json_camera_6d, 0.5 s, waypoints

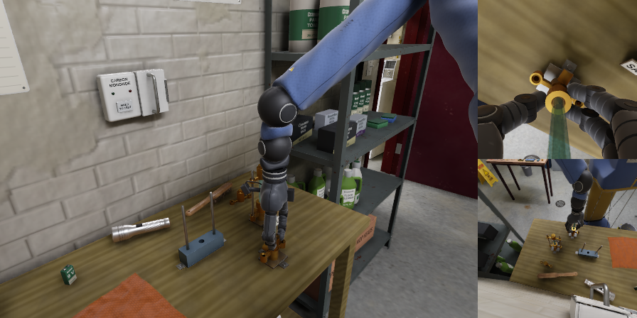R 94 211 778, 4 92 39, 32 -38 87, 22, tips 0 -24 177, 15 22 178, -15 19 178. Base. Camera 1415, -3 -92 -39
{"arm": {"position": [0.094, 0.211, 0.778], "rotation": [-0.947, -0.091, 0.309, 0.320, -0.378, 0.869], "gripper": 0.022, "thumb": [0.000, -0.024, 0.177], "index": [0.015, 0.022, 0.178], "middle": [-0.015, 0.019, 0.178]}, "base": [0.000, 0.000, 0.000]}

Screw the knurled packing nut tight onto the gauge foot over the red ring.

{"arm": {"position": [0.095, 0.211, 0.779], "rotation": [-0.280, -0.363, 0.889, 0.959, -0.146, 0.243], "gripper": 0.007, "thumb": [0.000, -0.014, 0.174], "index": [0.015, 0.017, 0.176], "middle": [-0.015, 0.013, 0.176]}, "base": [0.000, 0.000, 0.000]}
